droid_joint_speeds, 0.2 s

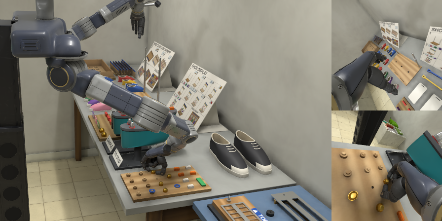R joints 36 71 -115 66 124 -72 -115, 408 -141 -3, -4 4 -100, -69 72 5, 13, tips 17 27 106, 17 67 108, 6 44 74, -10 40 66, -21 39 59. L joints 56 100 -57 54 44 -104 53, 539 559 429, -1 0 -100, -34 -94 0, 96, tips 15 12 123, 21 -106 124, 4 -106 125, -13 -107 122, -28 -104 102. Torso joints 644. Base. Camera -42 -1451 753, 33 88 -33, 94 -33 6

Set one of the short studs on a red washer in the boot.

[0.00, 0.00, 0.00, 0.00, 0.00, 0.00, 0.00, 0.94, 0.002, 0.013, 0.000, 0.003, -0.012, 0.000, 0.000, 0.000, 0.000, 0.000, 0.000, 0.000, 0.000, 0.000, 0.000, 0.00, 0.00, 0.00, 0.00, 0.00, 0.00, 0.00, 0.00, 0.000, 0.000, 0.000, 0.000, 0.000, 0.000, 0.000, 0.000, 0.000, 0.000, 0.000, 0.000, 0.000, 0.000, 0.000, 0.000, 0.000, 0.000, 0.00]
